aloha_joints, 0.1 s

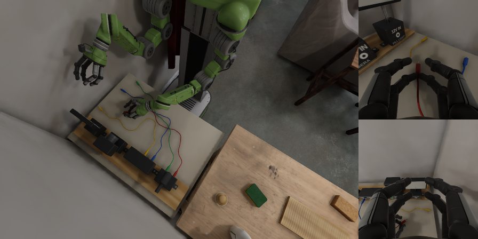R joints 0 -7 82 81 40 -118 130, 607 -197 345, 86 0 -50, 0 -100 0, 27, tips 18 -21 146, 18 21 146, -18 21 147, -18 -21 147. L joints -17 -18 54 75 59 -77 70, 556 -92 54, 46 -72 -52, -84 -54 1, 26, tips 18 21 147, 18 -21 147, -18 -9 145, -18 9 145. Torso joints 619. Base. Camera 746 356 1007, -31 -17 -93, -56 83 4
[-0.296, -0.308, 0.940, 1.306, 1.032, -1.341, 1.225, 0.21, 0.018, 0.021, 0.147, 0.018, -0.021, 0.147, -0.018, -0.009, 0.145, -0.018, 0.009, 0.145, -0.002, -0.125, 1.427, 1.420, 0.694, -2.066, 2.272, 0.21, 0.018, -0.021, 0.146, 0.018, 0.021, 0.146, -0.018, 0.021, 0.147, -0.018, -0.021, 0.147, 0.619, 0.000, 0.000, 0.000]

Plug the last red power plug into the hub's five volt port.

[-0.283, -0.395, 0.967, 1.381, 0.804, -1.208, 1.386, 0.21, 0.018, 0.021, 0.147, 0.018, -0.021, 0.147, -0.018, 0.007, 0.137, -0.018, -0.006, 0.137, -0.003, -0.124, 1.426, 1.420, 0.693, -2.065, 2.272, 0.21, 0.018, -0.021, 0.146, 0.018, 0.022, 0.146, -0.018, 0.022, 0.147, -0.018, -0.022, 0.147, 0.619, 0.000, 0.000, 0.000]
